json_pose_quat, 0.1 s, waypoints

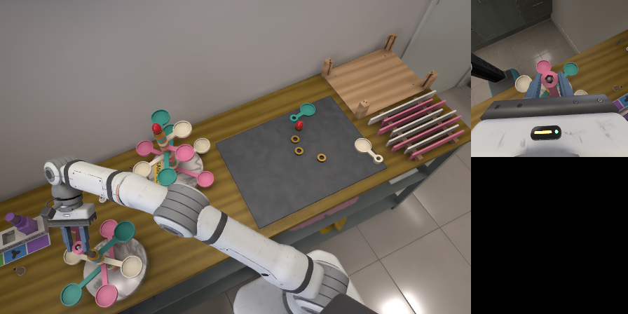R 438 541 299, -65 29 -71, 40 92 1, 33. Base. Camera 33 199 1193, 46 -17 -87, -42 -91 -5
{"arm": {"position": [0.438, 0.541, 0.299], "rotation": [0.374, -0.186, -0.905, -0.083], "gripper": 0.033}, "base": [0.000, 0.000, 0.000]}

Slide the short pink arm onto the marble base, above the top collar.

{"arm": {"position": [0.438, 0.541, 0.288], "rotation": [0.375, -0.180, -0.906, -0.077], "gripper": 0.029}}
